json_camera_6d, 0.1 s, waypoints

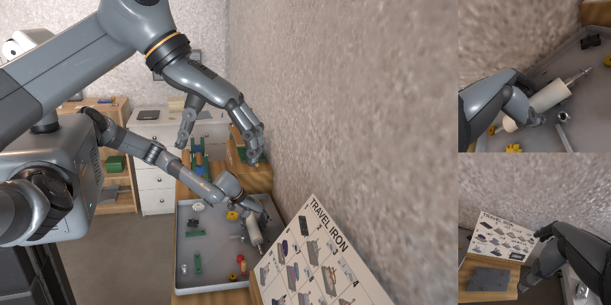R -19 -11 446, -1 90 44, 98 10 -18, 96, tips 17 -13 122, 29 106 123, 6 107 125, -18 107 121. L 93 283 1093, -1 90 44, -99 5 -14, 51, tips 16 -13 124, 27 -80 125, 6 -80 125, -16 -80 121. Base. Camera 775, 1 -90 -44
{"right": {"position": [-0.019, -0.011, 0.446], "rotation": [0.211, -0.430, 0.878, 0.977, 0.103, -0.184], "gripper": 0.096, "thumb": [0.017, -0.013, 0.122], "index": [0.029, 0.106, 0.123], "middle": [0.006, 0.107, 0.125], "ring": [-0.018, 0.107, 0.121]}, "left": {"position": [0.093, 0.283, 1.093], "rotation": [0.153, 0.432, -0.889, -0.988, 0.054, -0.144], "gripper": 0.051, "thumb": [0.016, -0.013, 0.124], "index": [0.027, -0.080, 0.125], "middle": [0.006, -0.080, 0.125], "ring": [-0.016, -0.080, 0.121]}, "base": [0.000, 0.000, 0.000]}

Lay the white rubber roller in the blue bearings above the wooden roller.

{"right": {"position": [-0.019, -0.011, 0.446], "rotation": [0.211, -0.430, 0.878, 0.977, 0.103, -0.184], "gripper": 0.096, "thumb": [0.017, -0.013, 0.122], "index": [0.029, 0.106, 0.124], "middle": [0.006, 0.107, 0.125], "ring": [-0.018, 0.107, 0.121]}, "left": {"position": [0.093, 0.292, 1.098], "rotation": [0.144, 0.431, -0.891, -0.990, 0.058, -0.132], "gripper": 0.050, "thumb": [0.017, -0.014, 0.124], "index": [0.027, -0.080, 0.125], "middle": [0.006, -0.080, 0.125], "ring": [-0.016, -0.080, 0.121]}, "base": [0.000, 0.000, 0.000]}
